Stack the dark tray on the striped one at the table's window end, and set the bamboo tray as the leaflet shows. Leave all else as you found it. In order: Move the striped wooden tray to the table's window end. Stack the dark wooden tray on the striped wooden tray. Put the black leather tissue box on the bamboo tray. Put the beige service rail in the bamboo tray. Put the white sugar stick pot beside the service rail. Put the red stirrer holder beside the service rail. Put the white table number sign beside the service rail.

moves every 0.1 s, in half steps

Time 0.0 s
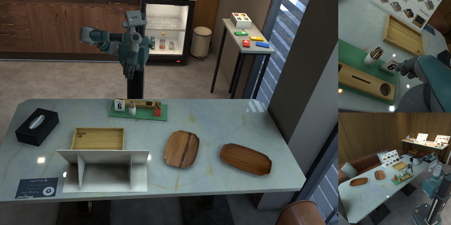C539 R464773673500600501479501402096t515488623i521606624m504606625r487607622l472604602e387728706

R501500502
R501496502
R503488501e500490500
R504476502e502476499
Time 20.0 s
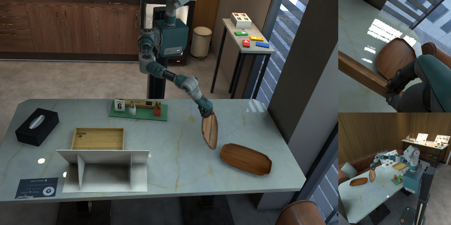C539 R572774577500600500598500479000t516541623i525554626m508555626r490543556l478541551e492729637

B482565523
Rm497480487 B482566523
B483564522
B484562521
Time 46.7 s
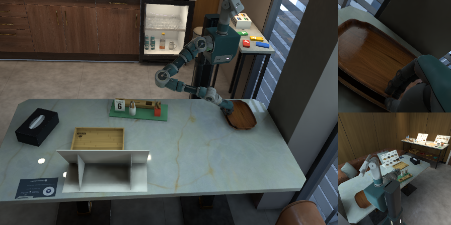C539 R627819642525597502597475505000t515534623i523548623m506549624r490540559l479540553e513768656

R517500503
R511500502t504531486r499501498l500501498
hold
hold
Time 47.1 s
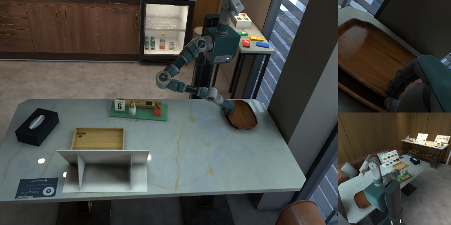C539 R629819643525597502597475505000t516533623i523548623m506549624r490542556l478542551e515769655

Rt503523491i498492496m498488493r500501500
Rt501508498i499497499m499496498r500500501
Rt500499500i500501500m500501500l500500501
Rt500499500
Rt500499500i500502500m500502500
Rt500499500i500503500m500503500
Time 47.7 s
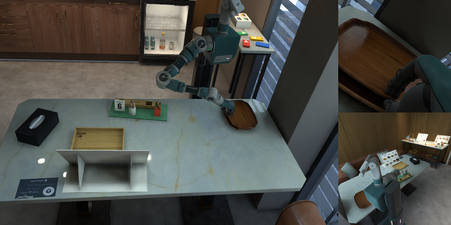C539 R629820642525597502597475505005t516530624i523550624m507551625r490542557l478542552e515769655

Rt500496500i500508501m500508500r500499501l501499501
Rt500491500i501514501m500515500r500499504l501498503
Rt499491500i501513501l501497504
Rt499490501i500509501l501499506
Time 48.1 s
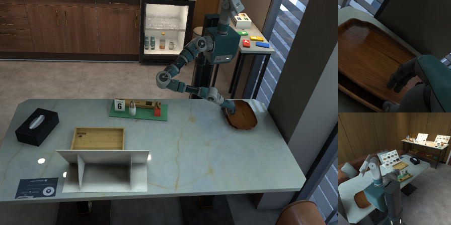C539 R629819642525597502597475505021t516527623i524562625m507563625r490541560l479540554e515769655

R499500503t499491501i500505501m500503501r500500502
Rt499491501r500500502l500500503
Rr500500502l500500502
Rt499492501r500500502
Rt499491501r500500502
Rr500500502
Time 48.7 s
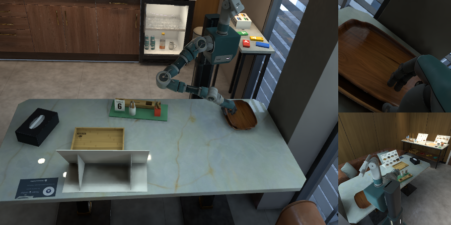C539 R629819643525597502597475505028t515524624i524566625m507567626r490540565l479539560e515769655

Rr500500502
Rt499498501i500497500m500497500
R499502503499498503500t500503501
R499500503499498506500
R501500504498498508500t500504500
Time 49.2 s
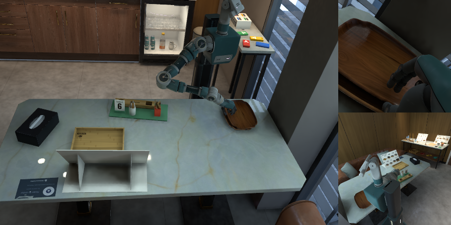C539 R629819643523597502597477505023t515526624i524564625m507564626r490540566l479539560e515769655

R502500503498496508500i500498499m500498499
R504500502500496507500t500509498i499495499m500495498r500500498l500500499
R505502504500498507500t501514496i499492498m499492497r500500497l501500497
R505506504499498506500t501514496
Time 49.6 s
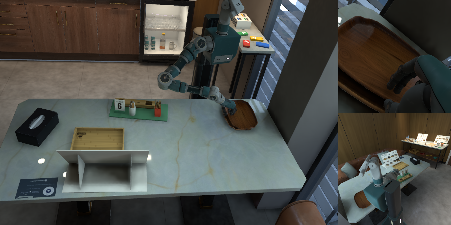C539 R629819643518598502598482508015t515530624i523560625m507561624r490540565l478539559e517770653

R508510504t500497501i501504501m500504502r500500502l500500501
R509514503499500503500r500500502l500500502
R509514503t499490503r500500502
Rt499496502m500503501r500500501
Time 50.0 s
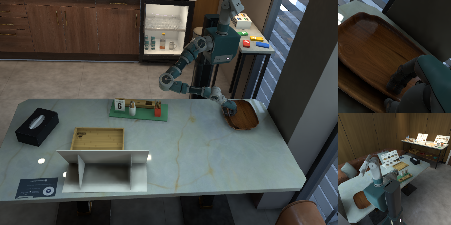C539 R630821643516599501598484508014t515530624i523559624m506560624r490540565l479539559e519771652

Rt500499500i500505501m500504501
R501510502i500506502m500505501
Ri500506502
Rt500503500i500502501m500500501
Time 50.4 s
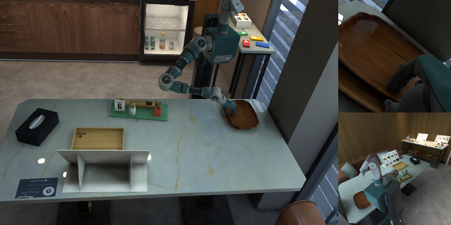C539 R630821643516599501598484508017t515530624i523560624m506563625r490540566l479539559e520771652

Rt500505500i501499501m500497501
Ri501498501
Rt500502500m500496501
Rt499500500i500497501m500496501
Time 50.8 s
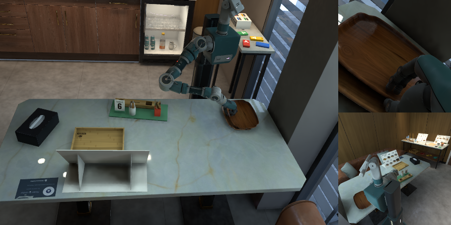C539 R631821643517599501598483508012t515532625i524557625m506560625r490540566l479539559e520771652

Ri500497500m500495500
Ri500496500m500495500
Ri500495500m500495500
Rt500501499m500495500
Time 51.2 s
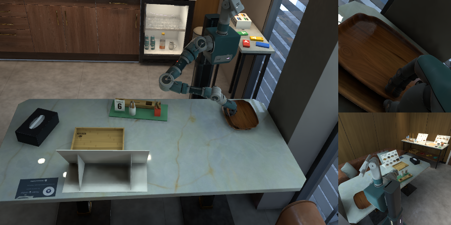C539 R631821643517599501598483508009t515530625i524554626m506554626r490540566l479539559e520771652

Rt501510498i499497499m500498499
Rt502523492i498491495m499493495r500500498l500500498
Rt504534486i496485492m499489492r500500497
Rt504536483i496483491m499488492l501500497
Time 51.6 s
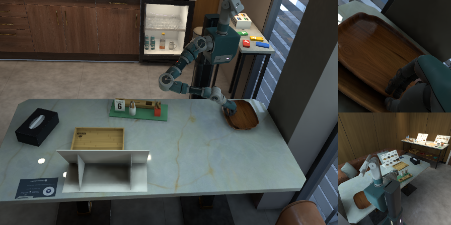C539 R631821643517599501598483508001t515535624i522550624m506551623r490540564l479539558e519771652

Ri497489495m499487493r500500497
Rr500500497l501501498
Rt504533484l500500498
Rm497486492r500500497l500500498
R501508504
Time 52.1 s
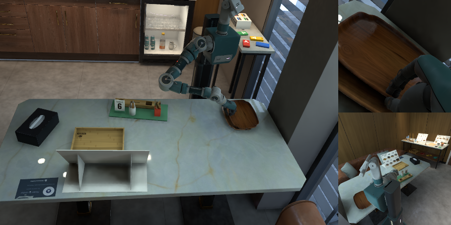C539 R631821643517599501598483508001t515535624i521550624m508552623r490540560l479540555e519771652

R499498503i499490495m497485491r500501497l500501498
R498488501
R494482502
R487482502r500501498l500501498
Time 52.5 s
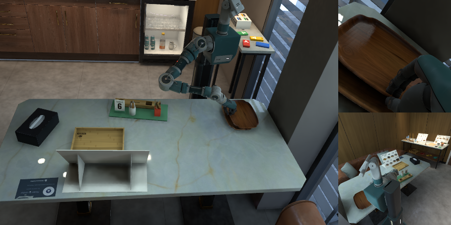C539 R630819643516599501598484508000t514536624i521551624m506552623r490541558l479541553e519770652

R478490500
R474496500
R474500500t504531485r499502499
R477500501
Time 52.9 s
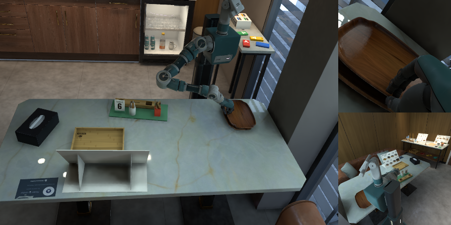C539 R625818643516599501598484508000t514537623i521551624m506552623r490542556l478542551e514767654

hold
R497498502
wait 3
Ri499489495m499484490
R504500502
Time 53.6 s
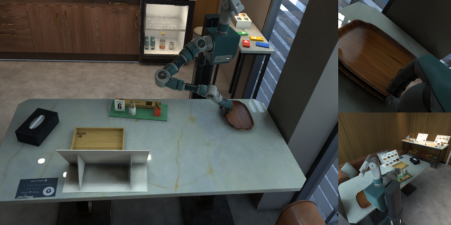C539 R623818642516599501598484508000t514537623i522551624m506552623r490543556l478542551e513766655

hold
Ri499491496
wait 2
Rt502516494i498495498m500492495
Rt499500500i499500500m500499500
Rt500499500i499501500m500501500
